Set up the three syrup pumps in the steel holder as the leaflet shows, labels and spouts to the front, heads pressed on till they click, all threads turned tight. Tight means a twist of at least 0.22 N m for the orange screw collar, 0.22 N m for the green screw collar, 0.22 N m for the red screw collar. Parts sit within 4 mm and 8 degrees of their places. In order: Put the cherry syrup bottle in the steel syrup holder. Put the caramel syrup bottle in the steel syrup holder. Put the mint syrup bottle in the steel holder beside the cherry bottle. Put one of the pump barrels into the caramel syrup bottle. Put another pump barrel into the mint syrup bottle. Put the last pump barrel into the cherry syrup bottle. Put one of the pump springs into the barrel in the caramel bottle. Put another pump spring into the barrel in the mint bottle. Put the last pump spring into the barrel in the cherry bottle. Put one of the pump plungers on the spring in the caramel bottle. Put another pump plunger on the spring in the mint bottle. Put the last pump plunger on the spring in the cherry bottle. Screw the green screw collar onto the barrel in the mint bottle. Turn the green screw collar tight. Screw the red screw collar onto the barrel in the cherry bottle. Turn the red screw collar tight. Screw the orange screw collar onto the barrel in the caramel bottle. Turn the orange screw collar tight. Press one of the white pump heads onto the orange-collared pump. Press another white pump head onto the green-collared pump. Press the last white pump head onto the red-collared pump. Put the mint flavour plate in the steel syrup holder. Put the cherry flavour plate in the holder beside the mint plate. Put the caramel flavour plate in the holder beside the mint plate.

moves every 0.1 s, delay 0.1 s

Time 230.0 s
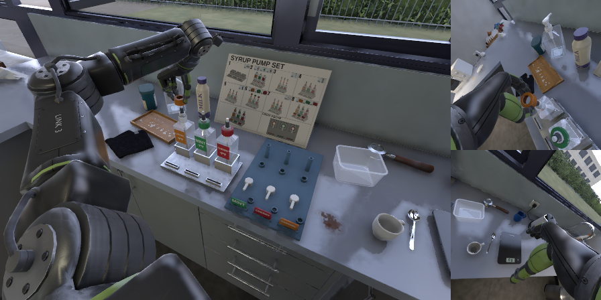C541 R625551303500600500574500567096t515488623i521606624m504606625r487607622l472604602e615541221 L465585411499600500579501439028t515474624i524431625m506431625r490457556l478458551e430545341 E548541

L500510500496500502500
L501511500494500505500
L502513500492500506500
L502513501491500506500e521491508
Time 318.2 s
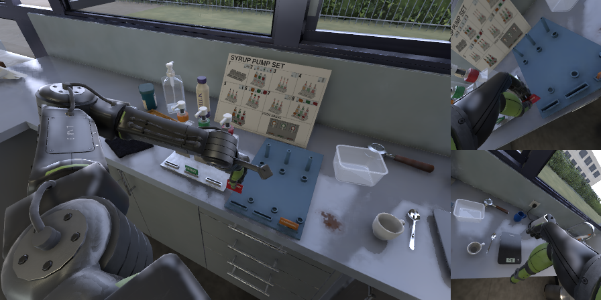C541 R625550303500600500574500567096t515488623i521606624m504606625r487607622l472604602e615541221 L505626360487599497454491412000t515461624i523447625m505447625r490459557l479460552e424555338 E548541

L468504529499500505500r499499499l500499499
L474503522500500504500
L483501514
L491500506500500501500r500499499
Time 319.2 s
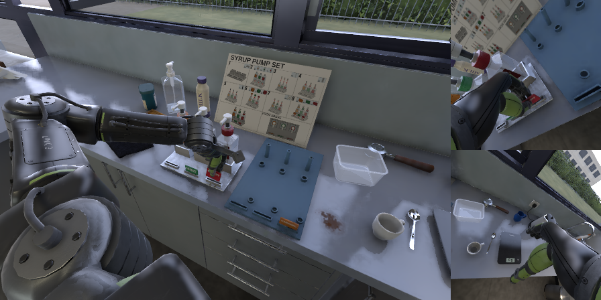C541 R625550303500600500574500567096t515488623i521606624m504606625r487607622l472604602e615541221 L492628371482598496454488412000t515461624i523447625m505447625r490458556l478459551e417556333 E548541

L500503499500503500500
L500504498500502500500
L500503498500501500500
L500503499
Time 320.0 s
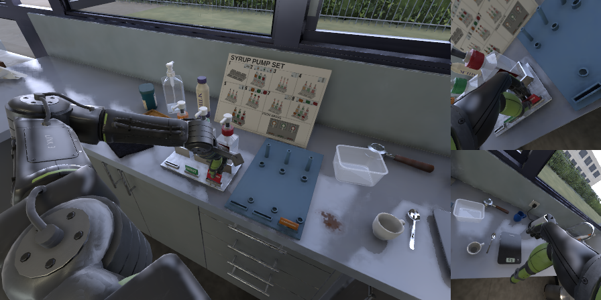C541 R625550303500600500574500567096t515488623i521606624m504606625r487607622l472604602e615541221 L493630371482598496451487414000t515461624i523447625m505447625r490458556l478459551e418556334 E548541

L502499499502501499500
L501499496504501498500
L500500494507501496500
L499500493509501495500t501482493r500499500
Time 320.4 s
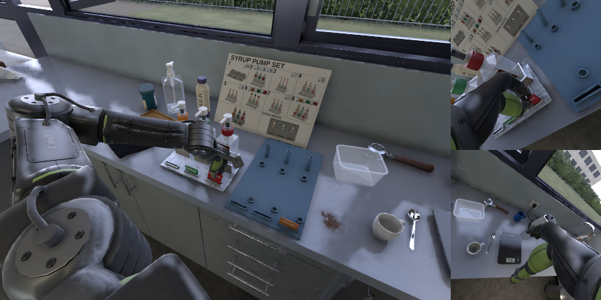C541 R625550303500600500574500567096t515488623i521606624m504606625r487607622l472604602e615541221 L494631371484599501450493414000t514461624i523447625m505447625r490458556l478459551e417556332 E548541

L498500494507501493500
L497500495504501491500
L496501497500501491500
L496502500497500491500
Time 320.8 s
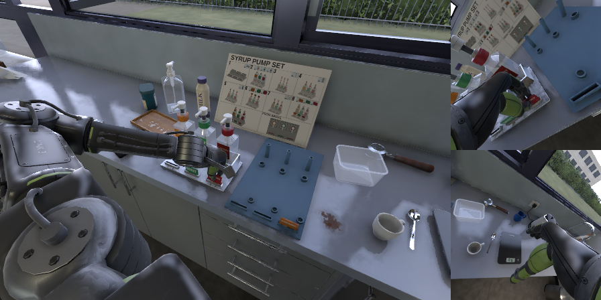C541 R625550303500600500574500567096t515488623i521606624m504606625r487607622l472604602e615541221 L493631370496600508449505414000t514461624i523447625m505447625r490457556l478459551e412557327 E548541

L497503501497500493500
L498504500
L498503499
L499501499
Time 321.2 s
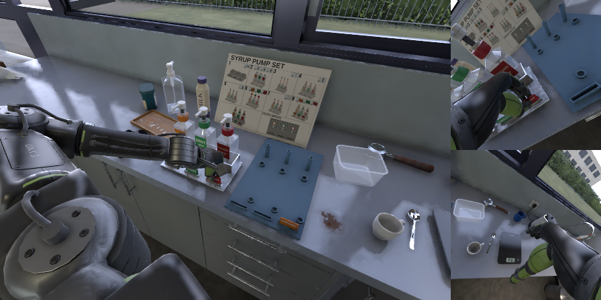C541 R625550303500600500574500567096t515488623i521606624m504606625r487607622l472604602e615541221 L492633370502600505449505414000t514461624i523447625m505447625r490457556l478459551e410557326 E548541

hold
hold
L500499500
Lt501486495i499507498m501508496
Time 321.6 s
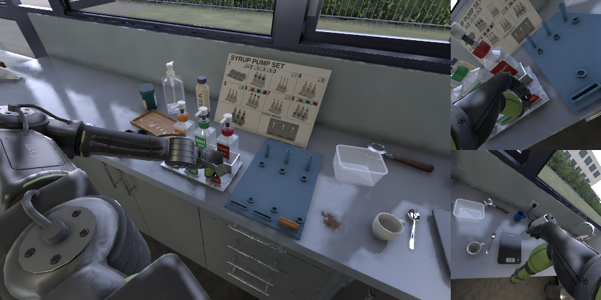C541 R625550303500600500574500567096t515488623i521606624m504606625r487607622l472604602e615541221 L492633370502600505449505414000t514461624i523447625m505447625r490457556l478459551e410557326 E548541

Lt500495499i500502500m500503499
Lt500501500i500499500m499499500
Lt500503500i500497500m499497500
Lt500503500i500496500m499496500
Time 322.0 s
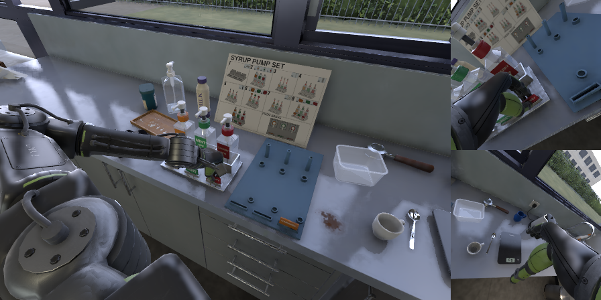C541 R625550303500600500574500567096t515488623i521606624m504606625r487607622l472604602e615541221 L492633370502600505449505414003t514463624i523445625m505446625r490457556l478459551e410557326 E548541

Li500497500m500497500
Li500498500m500496500r500501502l500501501
Li500498500m501497500r500503503
L500497499t501503500i500496500m501496500r500503504l501502505
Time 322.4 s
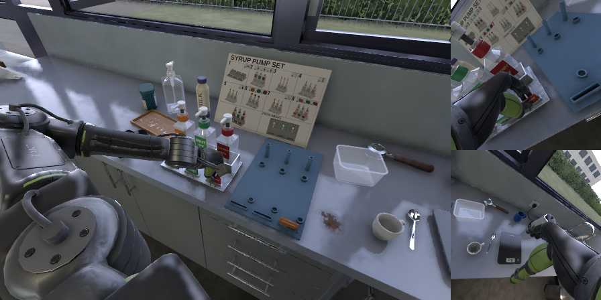C541 R625550303500600500574500567096t515488623i521606624m504606625r487607622l472604602e615541221 L492634370502600505449505414008t514465624i524442625m505441625r490458558l478459552e410557326 E548541

L500488499m501497500r500501506l501501504
L501479498r500500505e495502494
L507476493499500500500r500501503l500500502e498502498
L515478487t500502500i500498500m500498500r500500502e505501505
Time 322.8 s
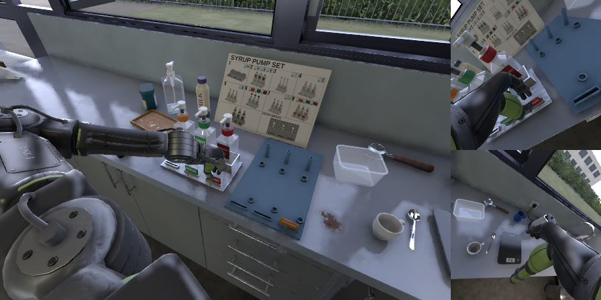C541 R625550303500600500574500567096t515488623i521606624m504606625r487607622l472604602e615541221 L493627369502600505449505414014t515468624i524439625m506439625r490460564l479460556e409558324 E548541

L527486479499499501500r500500502l500500502
L536494471
L541498468499499501500l500500502
L542499467499499500500
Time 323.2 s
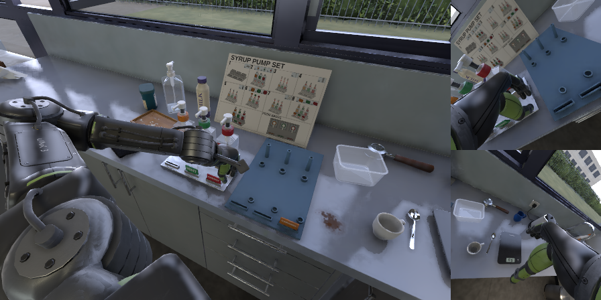C541 R625550303500600500574500567096t515488623i521606624m504606625r487607622l472604602e615541221 L507623359501600503450503413017t515469624i524437625m506437625r490460566l478461558e419556335 E548541

L542499466499499500500
Re500500500 L542499466499499500500e559491530
L543498466499499500500e566491526
L542498467499499501500e567494520
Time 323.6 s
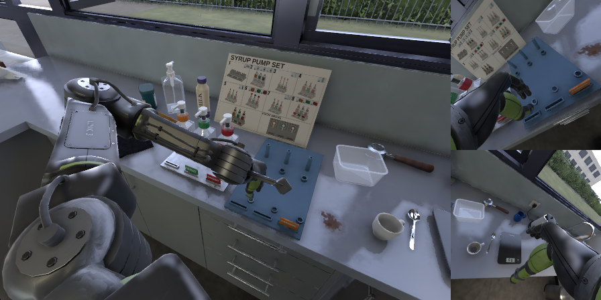C541 R625550303500600500574500567096t515488623i521606624m504606625r487607622l472604602e615541221 L526624345501600502452502412017t515469624i524437625m506437625r490460566l478461559e443553347 E548541

L541499467499499501500e565498514
L539499469499499500500e562500507
L531499475e548499503
L520498483
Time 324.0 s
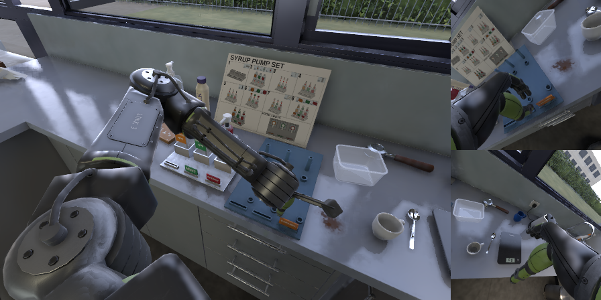C541 R625550303500600500574500567096t515488623i521606624m504606625r487607622l472604602e614541221 L541624332500600500453500412017t515469624i524437625m506437625r490460566l478461559e468552352 E548541

L509498491
hold
L499499499
hold
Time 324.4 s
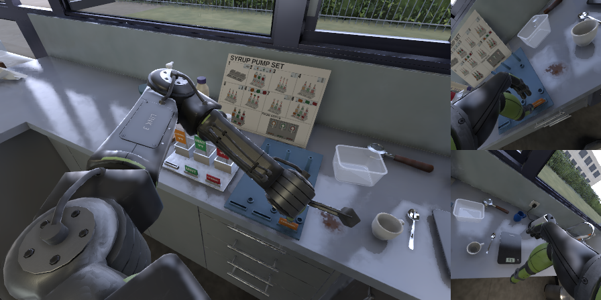C541 R625551303500600500574500567096t515488623i521606624m504606625r487607622l472604602e615541221 L544624330500600500453500412017t515469624i524437625m506437625r490460566l478461559e472552352 E548541

L500500499
L500506499500499500500
L500513499
L500518499
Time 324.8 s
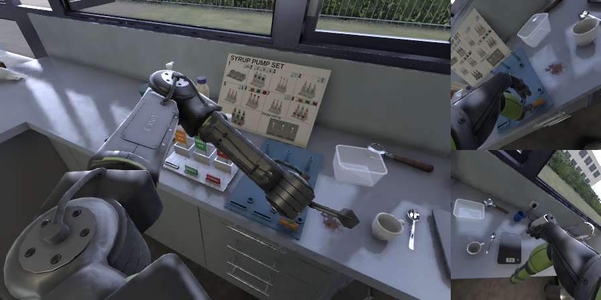C541 R625551303500600500574500567096t515488623i521606624m504606625r487607622l472604602e615541221 L544627330500600500454500411017t515469624i524437625m506437625r490460566l478461559e473554352 E548541

L500519499t500496500i500504500m500505500
L499515499
L499510499t500496500i500505500m500505500
L500505499t500496500i500505500m500505500
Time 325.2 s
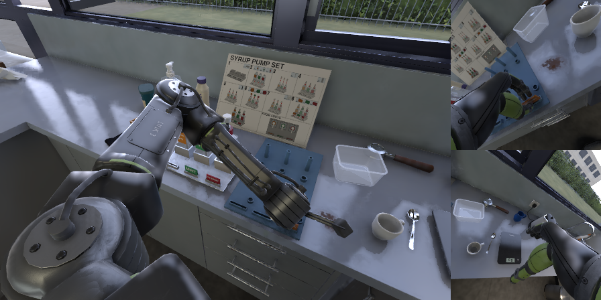C541 R625551303500600500574500567096t515488623i521606624m504606625r487607622l472604602e615541221 L544634330500600500454500411009t515466624i524441625m506442625r490460566l478461559e474558351 E548541

Li500505500m501505500
Lt500496500i500505500m500505500
Lt500496500i500505500m500505500
Lt500499500i500501500m500501500
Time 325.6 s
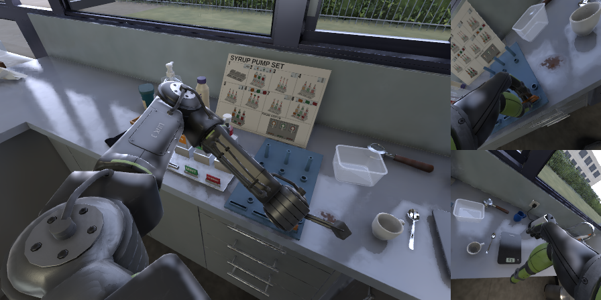C541 R625551303500600500574500567096t515488623i521606624m504606625r487607622l472604602e615541221 L544634330500600500454500411002t515463625i524446626m506446626r490460566l478461559e474559351 E548541

Lt501492497i499503498m500504497r500500499l501500499
L499499499t502484493i498507496m499507495r500500497l501500497
Lt502479491i498509495m499510494
L499499499t502481492i498509496m499509495r500500497
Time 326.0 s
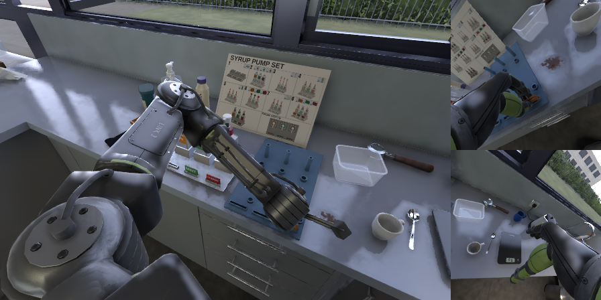C541 R625551303500600500574500567096t515488623i521606624m504606625r487607622l472604602e615541221 L544634330500600500454500411000t515461623i524447625m506447625r490460563l479461557e474559351 E548541

L498499499m499510495r500500497l500500498
Ll501499498
Lr500500497l501499498
Lr500500497l500499498
hold
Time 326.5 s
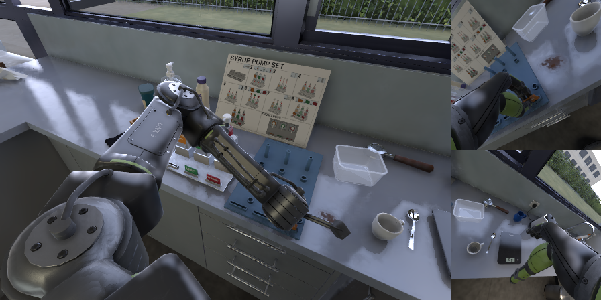C541 R625551303500600500574500567096t515488623i521606624m504606625r487607622l472604602e614541221 L544634330500600500454500411000t515461623i524447625m505447625r490460560l479460554e474559351 E548541

L499494499r500499498l500500498
L499486499
L497477500l500499498e495486501
L491471503500500501500r499499499e487482500
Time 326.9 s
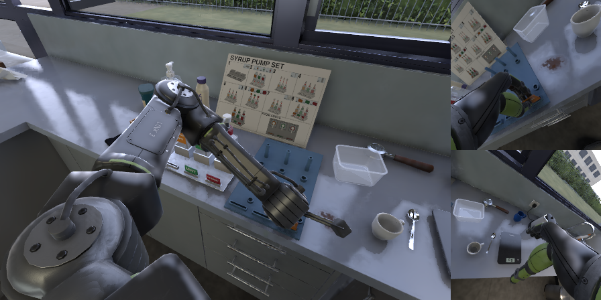C541 R625551303500600500574500567096t515488623i521606624m504606625r487607622l472604602e614541221 L543631330500600500454500411000t515461623i524447625m505447625r491459557l479459552e472556351 E548541

L480475508499500502500e473485500
L467485515499500503500e456490499
L457494520t502482493r500498499
L453498522499500502500
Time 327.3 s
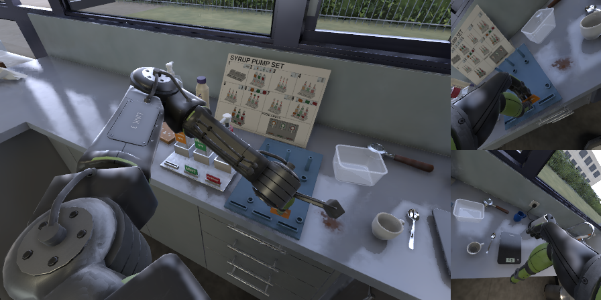C541 R625550303500600500574500567096t515488623i521606624m504606625r487607622l472604602e614541221 L533622336497600499454498411000t515461623i524447625m505447625r490459557l478458551e455551351 E548541

L451499522499500503500
L452500522500500503500
L453500521500499503500
L453499521499499503500
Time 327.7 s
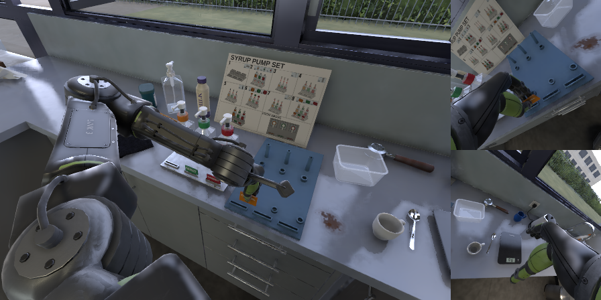C541 R625550303500600500574500567096t515488623i521606624m504606625r487607622l472604602e615541221 L512622346494600498454496411000t515461623i524447625m505447625r490457556l478458551e428554340 E548541

L453499522
L452499523500500502500
L453500523500500503500e463511461
L454501525500500503500e471512464
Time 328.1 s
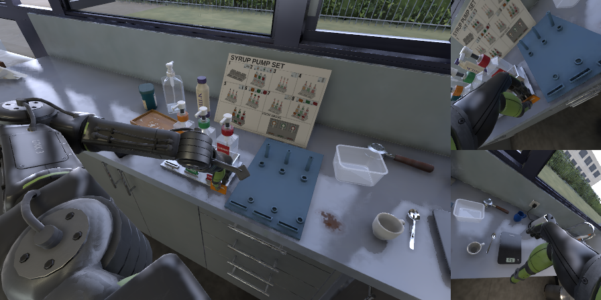C541 R625550303500600500574500567096t515488623i521606624m504606625r487607622l472604602e615541221 L492622356490600497455493411000t515461623i524447625m505447625r490457556l478458551e408559323 E548541

L457502529500500503500e477508470
L459502531500500503500e485504478
L461503534499500503500e490500486
L463504536e496500493
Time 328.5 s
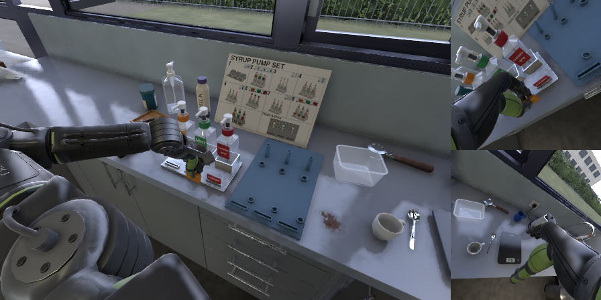C541 R626550303500600500574500567096t515488623i521606624m504606625r487607622l472604602e615541221 L473624369486599497455491411000t515461623i524447625m505447625r490457556l478458551e401561313 E548541

L465505538500500502500e500498500
L468506538500500503500e503497506
L473506533e505500508
L481503524501499502500t501482492i498510496
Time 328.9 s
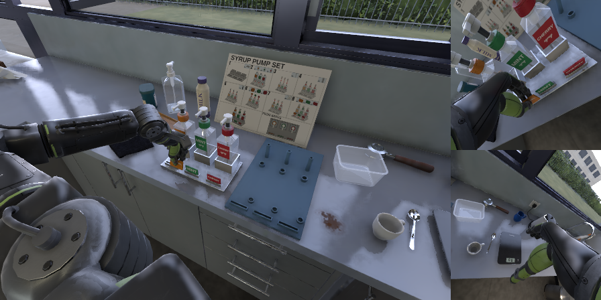C541 R626550303500600500574500567096t515488623i521606624m504606625r487607622l472604602e615540221 L459626385483598495455488411000t515461623i524447625m505447625r490457556l478458551e402560314 E548541

L489500514
hold
hold
hold
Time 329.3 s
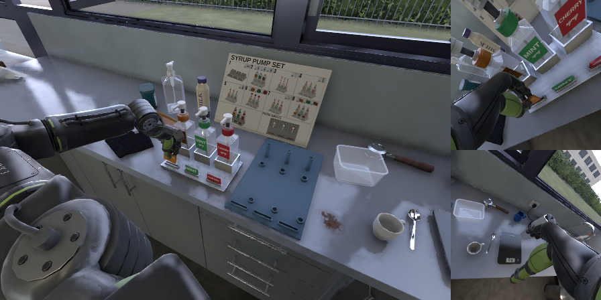C541 R626550303500600500574500567096t515488623i521606624m504606625r487607622l472604602e615541221 L454627391482598496456488411000t515461623i524447625m505447625r490457556l478458551e402560315 E548541

L500499499
L500500499
L501502498499500501500
L501504497499499501500
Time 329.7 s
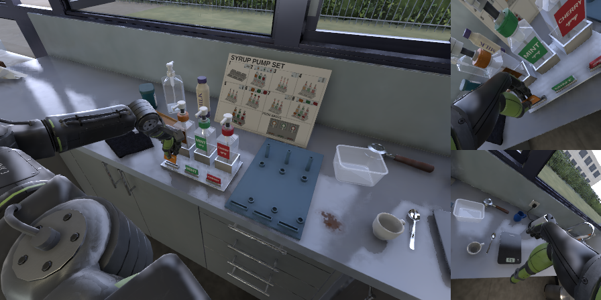C541 R626550303500600500574500567096t515488623i521606624m504606625r487607622l472604602e615541221 L454628391482598496456488411000t515461623i524448625m505447625r490457556l478458551e403560316 E548541

L500504497
L500502498
L500501500
L501500501
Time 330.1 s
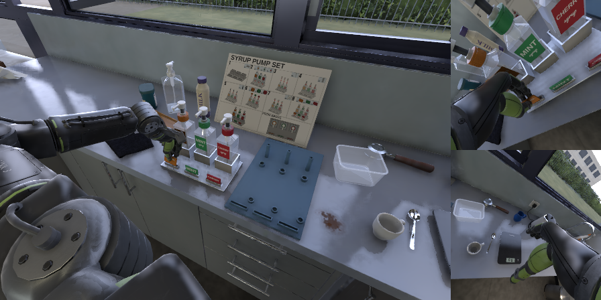C541 R625550303500600500574500567096t515488623i521606624m504606625r487607622l472604602e615541221 L455630391481598495457487411000t515461623i524448624m505447625r490457556l478458551e403560316 E548541

L502500501
L502499501
L502499499501500499500
L501499497503501498500
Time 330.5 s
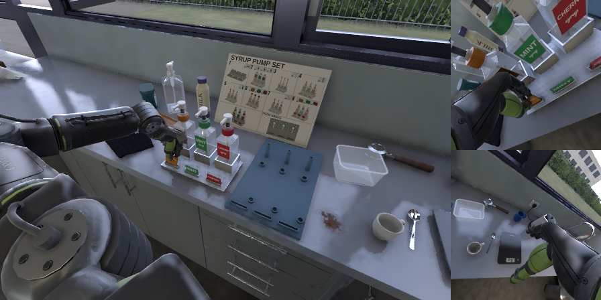C541 R626550303500600500574500567096t515488623i521606624m504606625r487607622l472604602e615541221 L455630392481598495457487411000t514461623i524448624m505447625r490457556l478458551e404560317 E548541

L500500494507501497500
L499500493509501496500
L499500493508501493500
L497500495505501491500
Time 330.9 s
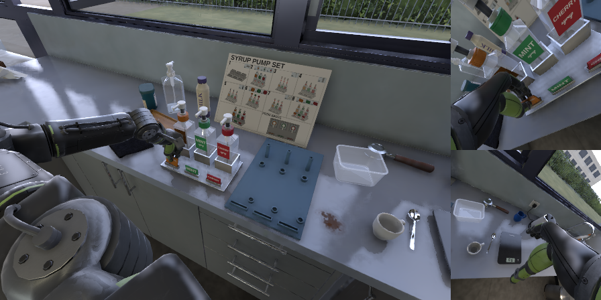C541 R625550303500600500574500567096t515488623i521606624m504606625r487607622l472604602e615541221 L456631390486599505455498411000t514461623i524448624m505447625r490457556l478458551e400561311 E548541

L496501497500501490500
L496503499497500491500
L497503501497500493500
L497504500
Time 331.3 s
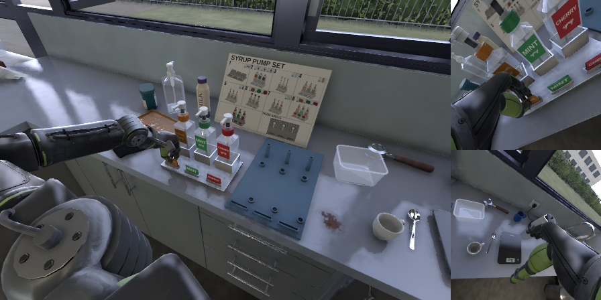C541 R626550303500600500574500567096t515488623i521606624m504606625r487607622l472604602e615541221 L455632390500600505455504411000t514461623i524448625m505447625r490457556l478458551e399561309 E548541

hold
L499500499
hold
Lt502482493i497510496m501511494
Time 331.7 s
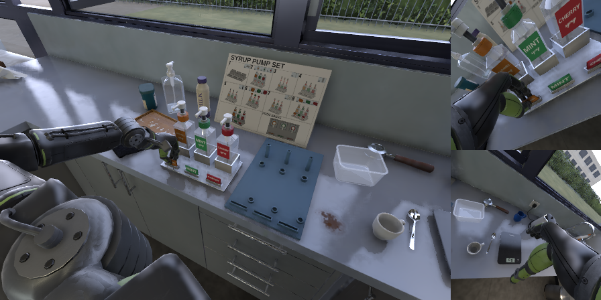C541 R626550303500600500574500567096t515488623i521606624m504606625r487607622l472604602e615541221 L454633390502600504455504411000t514461623i524448625m505447625r490457556l478458551e399561309 E548541

hold
Lt501491497i498505498m500505497
Lt499500500i501500500m497500500
Lt499502500i501498500m497498500
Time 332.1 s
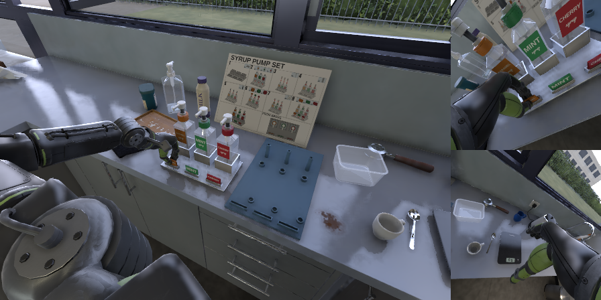C541 R625550303500600500574500567096t515488623i521606624m504606625r487607622l472604602e615541221 L454633390502600504455504411000t515462623i524448625m508447625r490457556l478458551e399561309 E548541

Lt499503500i501496500m498496500
hold
hold
Li499497500m500497500r500500503l500501501
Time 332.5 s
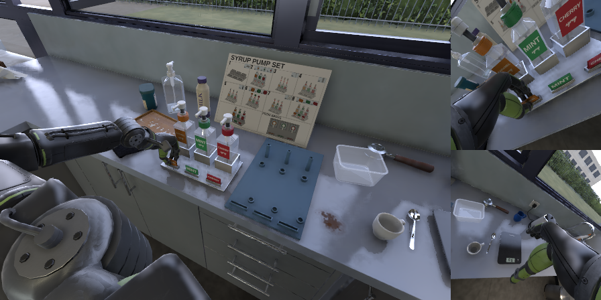C541 R626550303500600500574500567096t515488623i521606624m504606625r487607622l472604602e615541221 L454633390501600504455504411006t514465624i525444625m505443625r490457556l478458551e399561309 E548541

L501498498t500501500i499497500m501497500r500501504l501502505
L501494498t501503501i499496501m501496501r500502507l500501504
L500486499r500501504l500501503e498502496
L497476497499502500500i500498500r500500503l500500502e496502492
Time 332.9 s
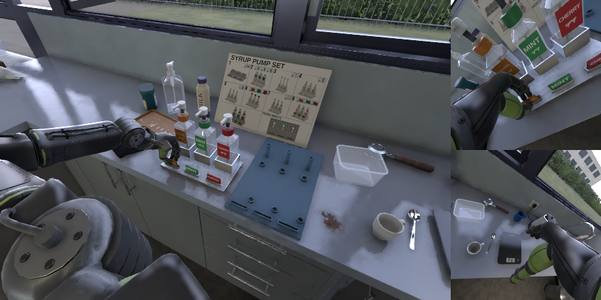C541 R626550303500600500574500567096t515488623i521606624m504606625r487607622l472604602e615541221 L454632390501600504455504411012t515467624i524440625m506440625r490459562l478460555e398561308 E548541

L493468494499506500500t500501500r500500502e494500488
L486465490499510501500t500511500i500489500m500489500l500500502e493499485
L478465485499511501500t500515500i500484500m500484500r500500502
L474467483499512501500r500501502l500500502
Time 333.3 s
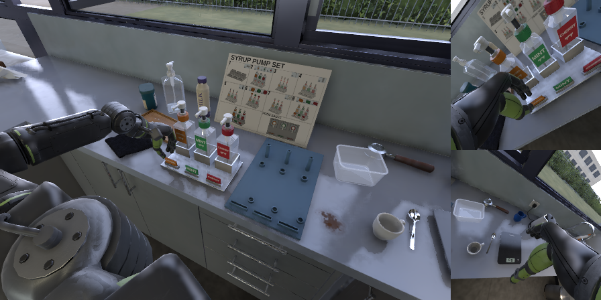C541 R626550303500600500574500567096t515488623i521606624m504606625r487607622l472604602e615541221 L450619387501600503446503416025t515473625i524433625m506433626r490459564l478460557e395561301 E548541

L473470482498512501500t500507500
L477474485498510500500
L484481489499507500500l501500501
L491489494
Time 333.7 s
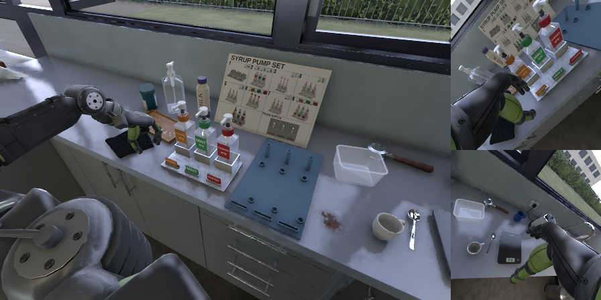C541 R626550303500600500574500567096t515488623i521606624m504606625r487607622l472604602e615541221 L440607381500600501434501425045t515483625i524423625m506423626r490460566l478460559e393561294 E548541

L496495497
Ll500501501
hold
hold
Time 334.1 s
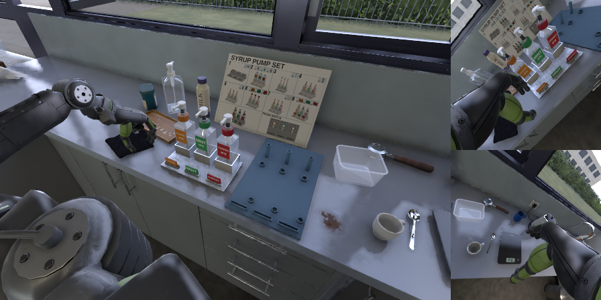C541 R626550303500600500574500567096t515488623i521606624m504606625r487607622l472604602e615541221 L438606380500600501433500426045t515483625i524423625m506423626r490460566l479461560e393561293 E548541

L500499498500501500500
hold
L501499499500500500500
hold
hold
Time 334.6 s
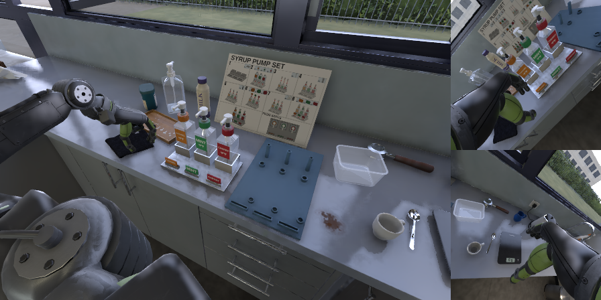C541 R626550303500600500574500567096t515488623i521606624m504606625r487607622l472604602e615541221 L438606380500600500432500426045t515483625i524423625m506423626r490460566l478461560e393561294 E548541

L500498498
hold
hold
hold
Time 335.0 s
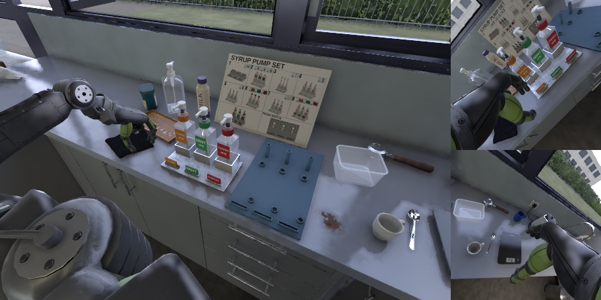C541 R626550303500600500574500567096t515488623i521606624m504606625r487607622l472604602e615541221 L438606380500600500432500426045t515483625i524423625m506423626r490460566l478461560e393561293 E548541

hold
hold
hold
hold
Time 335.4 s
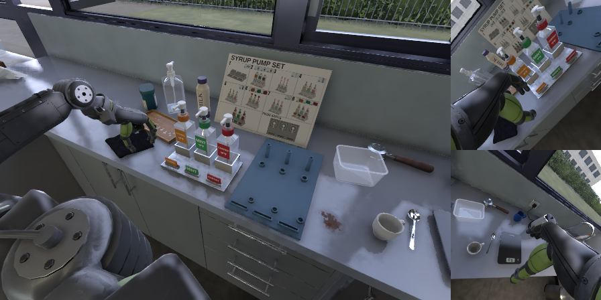C541 R626550303500600500574500567096t515488623i521606624m504606625r487607622l472604602e615541221 L438606380500600500432500426045t515483625i524423625m506423626r490460566l478461560e393561293 E548541

done
